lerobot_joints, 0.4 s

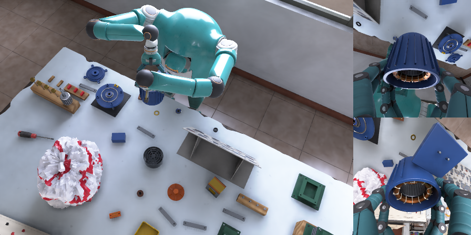R joints 112 49 -51 121 -84 97 159, 369 -13 393, 35 20 -91, -51 86 -1, 100, tips 0 -58 147, 12 55 148, -12 63 147. L joints 116 40 -69 74 -49 105 0, 412 9 394, -39 -16 -91, 36 -93 1, 103, tips 0 61 146, 12 -56 147, -12 -61 147. Torso joints 467. Base. Camera 1024 444 1529, -42 -20 -89, -49 87 4
{"right_j1.pos": 111.7, "right_j2.pos": 49.0, "right_j3.pos": -51.1, "right_j4.pos": 121.4, "right_j5.pos": -83.7, "right_j6.pos": 97.0, "right_j7.pos": 158.9, "right_grip.pos": 79, "right_thumb_x.pos": 0.0, "right_thumb_y.pos": -57.9, "right_thumb_z.pos": 146.5, "right_index_x.pos": 11.5, "right_index_y.pos": 55.2, "right_index_z.pos": 148.0, "right_middle_x.pos": -11.5, "right_middle_y.pos": 63.3, "right_middle_z.pos": 147.2, "left_j1.pos": 116.4, "left_j2.pos": 40.2, "left_j3.pos": -68.9, "left_j4.pos": 74.0, "left_j5.pos": -48.7, "left_j6.pos": 105.4, "left_j7.pos": -0.3, "left_grip.pos": 82, "left_thumb_x.pos": 0.0, "left_thumb_y.pos": 61.1, "left_thumb_z.pos": 146.0, "left_index_x.pos": 11.5, "left_index_y.pos": -56.4, "left_index_z.pos": 147.1, "left_middle_x.pos": -11.5, "left_middle_y.pos": -61.3, "left_middle_z.pos": 146.8, "t1.pos": 467.1, "forward.pos": 0.0, "left.pos": 0.0, "turn_left.pos": 0.0}

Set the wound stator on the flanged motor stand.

{"right_j1.pos": 112.0, "right_j2.pos": 49.1, "right_j3.pos": -50.9, "right_j4.pos": 121.0, "right_j5.pos": -84.2, "right_j6.pos": 96.9, "right_j7.pos": 159.3, "right_grip.pos": 68, "right_thumb_x.pos": 0.0, "right_thumb_y.pos": -15.1, "right_thumb_z.pos": 142.5, "right_index_x.pos": 11.5, "right_index_y.pos": 22.1, "right_index_z.pos": 146.0, "right_middle_x.pos": -11.5, "right_middle_y.pos": 23.3, "right_middle_z.pos": 146.7, "left_j1.pos": 116.2, "left_j2.pos": 40.4, "left_j3.pos": -68.6, "left_j4.pos": 74.2, "left_j5.pos": -48.0, "left_j6.pos": 105.3, "left_j7.pos": 0.0, "left_grip.pos": 70, "left_thumb_x.pos": 0.0, "left_thumb_y.pos": 17.4, "left_thumb_z.pos": 143.2, "left_index_x.pos": 11.5, "left_index_y.pos": -23.4, "left_index_z.pos": 144.7, "left_middle_x.pos": -11.5, "left_middle_y.pos": -18.3, "left_middle_z.pos": 144.9, "t1.pos": 467.8, "forward.pos": -3.6, "left.pos": -67.4, "turn_left.pos": -0.2}
